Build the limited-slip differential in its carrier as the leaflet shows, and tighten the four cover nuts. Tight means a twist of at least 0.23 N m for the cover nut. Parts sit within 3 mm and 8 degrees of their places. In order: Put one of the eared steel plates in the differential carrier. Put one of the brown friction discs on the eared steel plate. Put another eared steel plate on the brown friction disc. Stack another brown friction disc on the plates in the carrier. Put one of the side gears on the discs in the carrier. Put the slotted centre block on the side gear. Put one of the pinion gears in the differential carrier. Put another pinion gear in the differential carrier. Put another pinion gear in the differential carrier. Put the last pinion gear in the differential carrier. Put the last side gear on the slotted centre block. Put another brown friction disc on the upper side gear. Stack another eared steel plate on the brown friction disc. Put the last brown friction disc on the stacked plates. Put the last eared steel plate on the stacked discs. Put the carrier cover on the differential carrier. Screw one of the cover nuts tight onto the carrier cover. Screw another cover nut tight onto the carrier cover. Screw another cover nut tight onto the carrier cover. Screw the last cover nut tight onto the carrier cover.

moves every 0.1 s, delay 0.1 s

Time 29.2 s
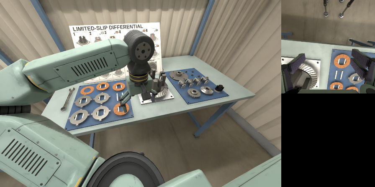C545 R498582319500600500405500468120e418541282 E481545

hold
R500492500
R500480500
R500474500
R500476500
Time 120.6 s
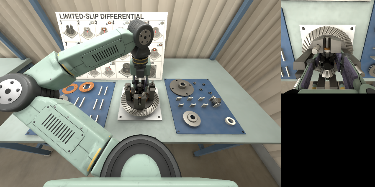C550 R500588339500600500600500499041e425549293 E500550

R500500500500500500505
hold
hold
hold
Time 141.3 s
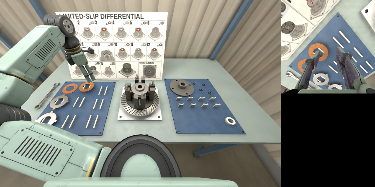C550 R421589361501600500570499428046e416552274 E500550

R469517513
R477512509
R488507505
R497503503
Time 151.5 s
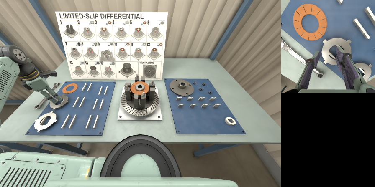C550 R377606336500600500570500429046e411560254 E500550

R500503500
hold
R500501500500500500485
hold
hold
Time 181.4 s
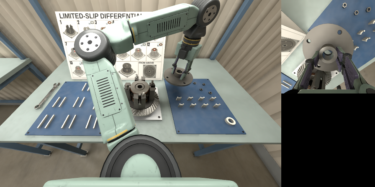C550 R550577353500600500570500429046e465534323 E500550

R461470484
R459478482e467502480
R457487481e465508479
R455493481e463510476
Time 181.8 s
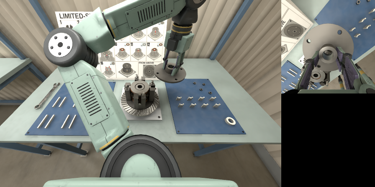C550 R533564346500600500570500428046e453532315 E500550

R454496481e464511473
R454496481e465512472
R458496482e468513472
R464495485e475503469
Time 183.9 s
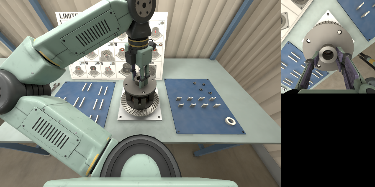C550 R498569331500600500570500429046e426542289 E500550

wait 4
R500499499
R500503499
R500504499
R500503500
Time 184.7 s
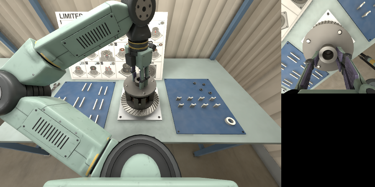C550 R498571331500600500570500429046e425543289 E500550

R500501500
R500499499
R500497499
hold
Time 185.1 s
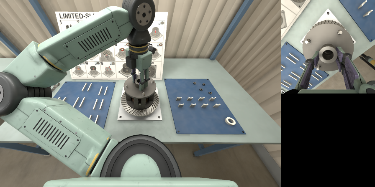C550 R498573331500600500570500429046e425544289 E500550

hold
hold
R500499499500500500512
hold
hold
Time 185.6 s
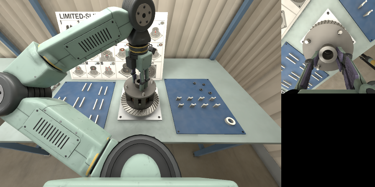C550 R498574331500600500570500429050e425544290 E500550

hold
hold
R500501500
hold
hold
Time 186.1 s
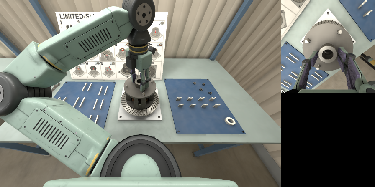C550 R498573331500600500570500429058e425544290 E500550

hold
R501486500
R505473502500499500470
R521472509500494500500
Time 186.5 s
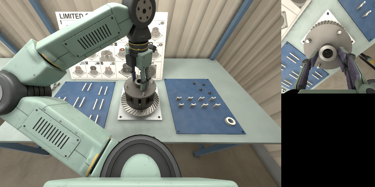C550 R498570331500600500570500429058e425543290 E500550

R539480516500489500500
R553491522500485500500
R559499524501484500500e543483540
R560506525501484500500e545497547
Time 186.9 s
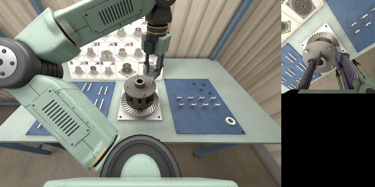C550 R515563338499600499581500442034e437531298 E500550

R561512525501484499500e547505547
R560520525501484499500e546515546
R557526523501485499500e545517540
R554530522501485499500e544510530
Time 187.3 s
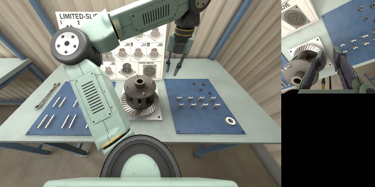C550 R541569349500600499592500462028e457532318 E500550

R554532522501484499500e545507524
R554532522501484500500
R555533523501484500500
R554532523501485499500
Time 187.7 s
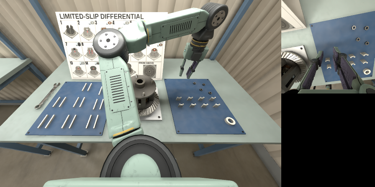C550 R564582358499600499599501484028e478536329 E500550

R553531522501485499500
R549529520501486499500
R543526518501488499500
R532520514501491499500
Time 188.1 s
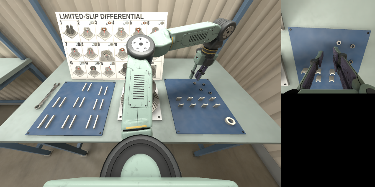C550 R585594367499600499600501505028e500541335 E500550

R524515510501495499500
R512509506
hold
R500500500501500500500
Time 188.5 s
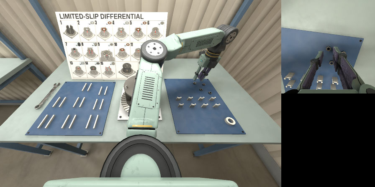C550 R594599371500600499599500511028e511546336 E500550

hold
R500501500
R500507501500498500500
R500514501500495500500
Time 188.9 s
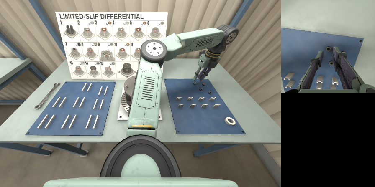C550 R594600371500600500599500512028e511546336 E500550

R501518501500495500500
R501517501500495500500
R500515500
R500511500
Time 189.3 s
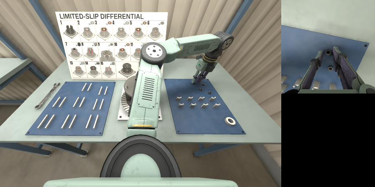C550 R594607371499600500598501519028e511548336 E500550

R500507500
hold
R500501500
R500500500500500499482
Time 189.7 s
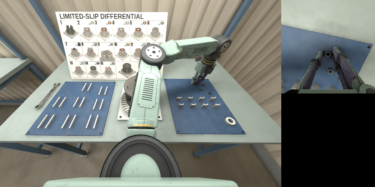C550 R594609371499600500598501519028e510550337 E500550

hold
hold
hold
hold
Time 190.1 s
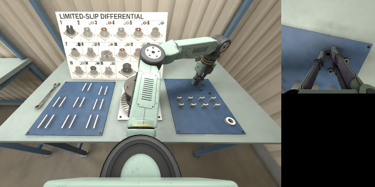C550 R594609371500600500598500519017e510550337 E500550

hold
hold
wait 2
R500497500
R500493500
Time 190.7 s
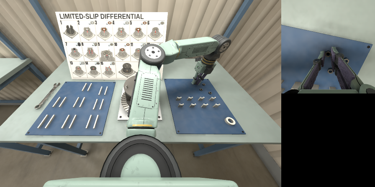C550 R594609371500600500598500519017e510550337 E500550

R500486500
R500483500
R500487500
hold
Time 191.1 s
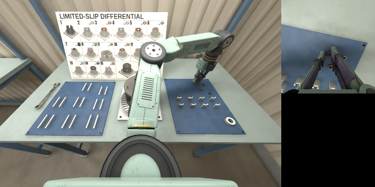C550 R594604371500600500598500519017e510548336 E500550

hold
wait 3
R500501501
hold
hold
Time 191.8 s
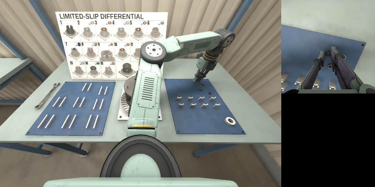C550 R594603371500600500598500519017e511547336 E500550

hold
R489493495500497500500
R476486490500493500500
R464478484500486500500e461489498
R457474481499480501500e455492496
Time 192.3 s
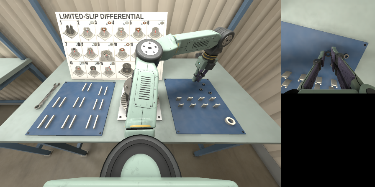C550 R589601369500600501597499524017e505545336 E500550

R451471479499476501500e450492493
R448469478499474501500e449491489
R448468477499474500500e452488485
R446468477499473500500
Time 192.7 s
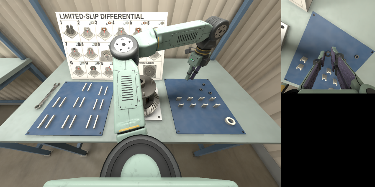C550 R572590362501600501587499549017e484541333 E500550

R448469477498473501500e455490479
R448469477498473501500e457494478
R447470478499474501500e458490472
R446470477499473501500e458485465
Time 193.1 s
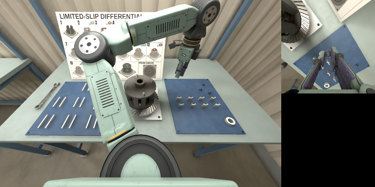C550 R547575351501600501557499582017e463536323 E500550

R446474476499473501500e458487460
R447482476499475501500
R453493480498482500500
R465503485498490500500
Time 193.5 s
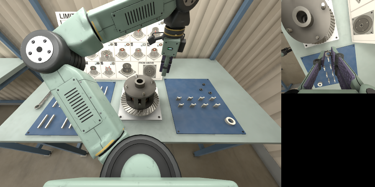C550 R527565342500600502527498596017e445531307 E500550

R480510491
R492511496
R498507500
hold
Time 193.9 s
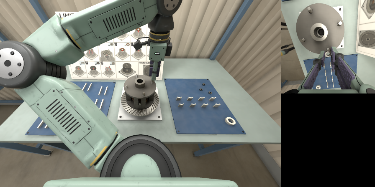C550 R515567337500600500514500599017e437533300 E500550

R500501500
hold
R500500500500499500500
R499503500500496500500
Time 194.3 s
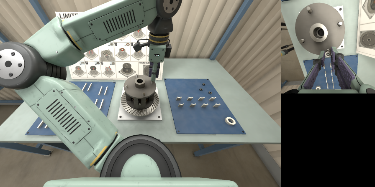C550 R515568337500600500514500599017e437533300 E500550

R499506500500493500500
R500508500500491500500
R500508500500491500500
R499507500500493500500e498501499
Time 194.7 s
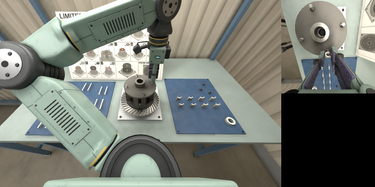C550 R515570337500600500505500600017e436533298 E500550

R500504500501496500500
hold
R500501500
hold
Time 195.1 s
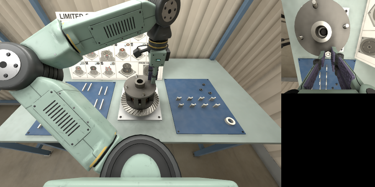C550 R514573337500600500498500600017e436533298 E500550

hold
R500501500500523500500
R500501500500547500500e499528521
R500501500499557500500e500527520
R500501500499557500500e501516512
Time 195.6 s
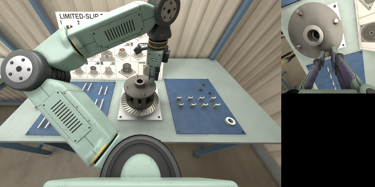C550 R514572337500600500531500595017e435538302 E500550

R500501500500557500500e500506504
R500501500500558500500e499499499
R500501500500557500500e499499499
R500501500500558500500e499501500
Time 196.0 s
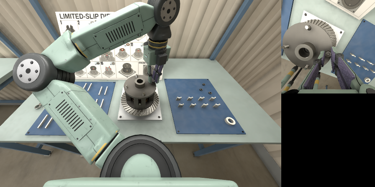C550 R514573337500600500595500531017e436542305 E500550

R500501500500558500500e500502501
R500501500500557500500e500501500
R500500500500557500500e500498498
R500500500500556500500e500500500
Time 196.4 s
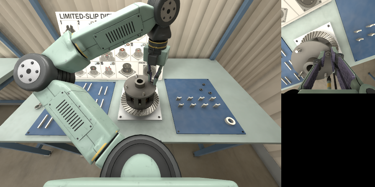C550 R514572337500600500586500449017e436542305 E500550

R500500500500556500500e500501501
R500500500500557500500e500501501
R500500500500558500500e500500500
R500500500500556500500e500498498
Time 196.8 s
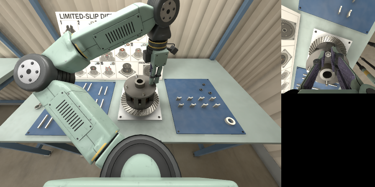C550 R514573337500600500520500402017e435542305 E500550

R500500500500557500500e500501501
R500500500500558500500e500501501
R500500500500557500500e500498499
R500500500500556500500e501498499
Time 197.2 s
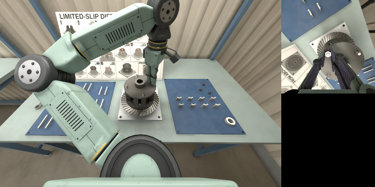C550 R514573337500600500440500420017e435543305 E500550

R500500499500556501500e500499500
R500500499500558501500e501502502
R500500499500557500500e501501501
R500500499499557500500e500497498
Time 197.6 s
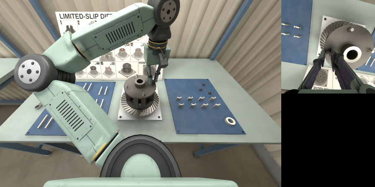C550 R514573337500600500400500491017e436542305 E500550

R500500499500558500500e501503503
R500500499500556500500e501505504
R500500499500546500500
R500500499500532500510e502510508
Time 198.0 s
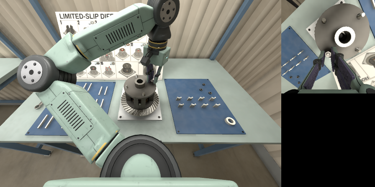C550 R514573337500600500425500566017e436543305 E500550

R500500499500518500500
R499500500
hold
hold
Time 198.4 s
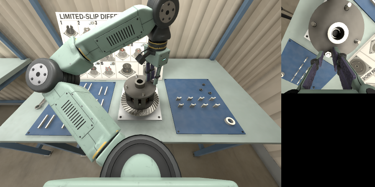C550 R514573337500600501442500581027e436547308 E500550

hold
R500500500499476500500
R500500500499453500500e498473481
R500499500500442501500
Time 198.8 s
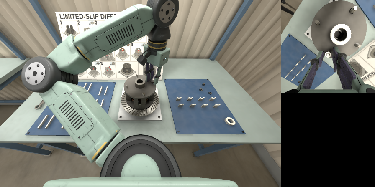C550 R514573337500600500424501565027e436545307 E500550

R500499499501443500500
R500500500501442500500e500485487
R500500500500442500500e500496496
R500500500500442499500e500501500
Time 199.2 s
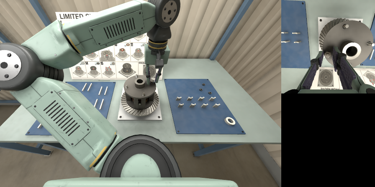C550 R514573337499600500401499487027e436533298 E500550

R500500500500442499500e499502500
R500500500500442500500e499502501
R500500500500441500500e500501501
R500500500500441500500e500499499
